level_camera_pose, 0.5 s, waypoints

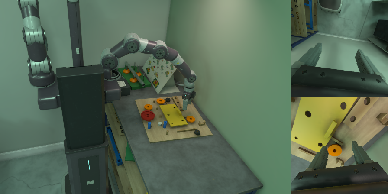R 358 978 1313, 7 100 -2, 48 -2 88, 66. L -635 715 1459, 0 100 0, -95 0 -33, 94. Base. Camera 1082, 5 58 81, 100 -8 0
R589744578507600498548498588066 L341679615500600500405500467094 B500500500

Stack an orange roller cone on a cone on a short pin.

R599755565509600496539501592066
